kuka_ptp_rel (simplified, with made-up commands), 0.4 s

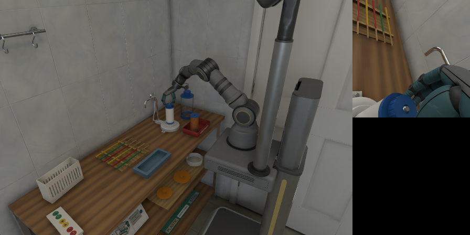R joints -2 46 -42 81 72 67 -101, 562 -126 165, 0 0 -100, 76 65 0, 29, tips 13 17 105, 18 59 105, 3 58 105. Torso joints 570. Base. Camera -166 954 783, 47 -74 -48, -85 -52 -2

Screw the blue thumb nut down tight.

PTP_REL {A1 -8.43, A2 -5.43, A3 -3.77, A4 10.70, A5 2.11, A6 -16.13, A7 14.65}
GRIP(14.1)
SET_thumb({thumb_x 0.1, thumb_y 2.7, thumb_z -1.7})
SET_index({index_x -0.6, index_y -1.8, index_z -1.4})
